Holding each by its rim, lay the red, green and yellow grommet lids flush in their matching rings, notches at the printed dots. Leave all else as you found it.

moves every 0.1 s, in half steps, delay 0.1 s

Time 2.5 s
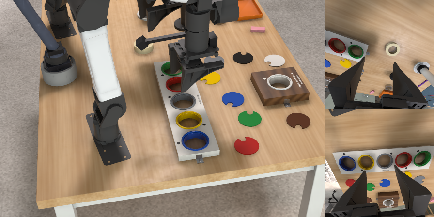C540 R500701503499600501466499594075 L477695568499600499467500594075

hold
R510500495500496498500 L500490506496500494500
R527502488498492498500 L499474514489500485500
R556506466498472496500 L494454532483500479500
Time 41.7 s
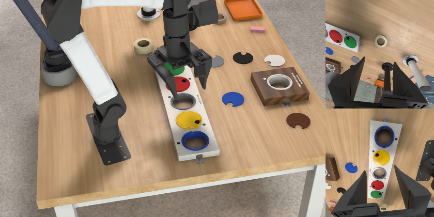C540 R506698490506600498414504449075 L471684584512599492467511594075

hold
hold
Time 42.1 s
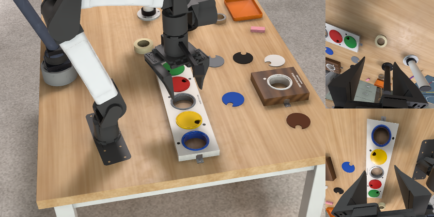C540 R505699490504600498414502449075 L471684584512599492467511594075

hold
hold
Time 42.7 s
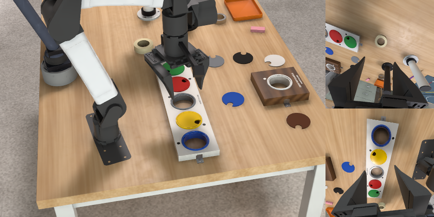C540 R505699490504600498414502449075 L471684584512599492467511594075

done
